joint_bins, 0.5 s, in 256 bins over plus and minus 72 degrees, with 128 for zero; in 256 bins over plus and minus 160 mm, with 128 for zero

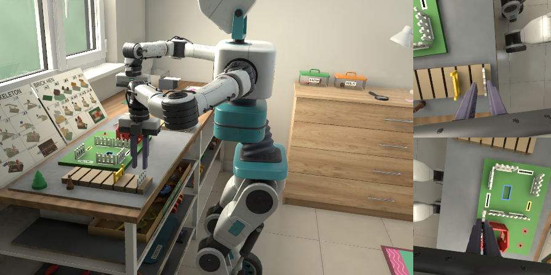R joints 93 14 -88 84 -87 94 -18, 471 -23 177, -1 -1 -100, 100 -3 -1, 5. L joints 74 68 -81 125 81 -88 -33, 361 277 96, 1 -1 -100, -100 1 -1, 24. Torso joints 339. Base. Camera 8 1444 641, 10 -93 -34, -99 -13 5

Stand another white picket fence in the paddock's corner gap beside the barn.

121 113 123 110 122 121 124 1 127 130 127 129 127 129 123 48 128 128 128 128
